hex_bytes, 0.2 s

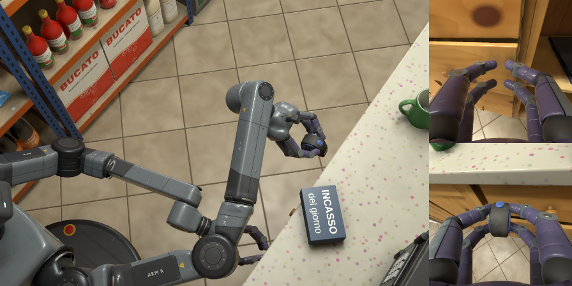R 244 1353 624, 77 59 -25, -40 14 -90, 25, tips 22 -21 174, 22 23 175, -22 23 175, -22 -22 174. L 92 1573 361, 89 31 -33, -38 11 -92, 13, tips 23 16 176, 22 -16 176, -22 -16 176, -22 16 176. Camera 1694, -3 91 42, 100 3 0

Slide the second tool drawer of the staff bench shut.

800800800800800800EE28008008008008008008008008008008008008618429117E782881BD88800800800800800800800800800800800800
